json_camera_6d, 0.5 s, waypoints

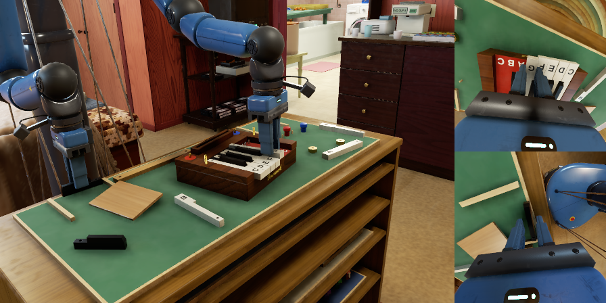R -335 62 893, 4 92 38, -63 -27 73, 26. L 97 -11 894, 8 93 35, -56 33 -76, 20. Base. Camera 423, -5 -92 -38
{"right": {"position": [-0.335, 0.062, 0.893], "rotation": [-0.777, 0.271, -0.568, -0.628, -0.273, 0.729], "gripper": 0.026}, "left": {"position": [0.097, -0.011, 0.894], "rotation": [0.825, 0.137, -0.549, -0.560, 0.333, -0.759], "gripper": 0.020}, "base": [0.000, 0.000, 0.000]}

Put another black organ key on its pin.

{"right": {"position": [-0.335, 0.062, 0.892], "rotation": [-0.777, 0.272, -0.568, -0.628, -0.271, 0.729], "gripper": 0.000}, "left": {"position": [0.098, -0.005, 0.897], "rotation": [0.825, 0.137, -0.548, -0.559, 0.332, -0.759], "gripper": 0.000}, "base": [0.000, 0.000, 0.000]}
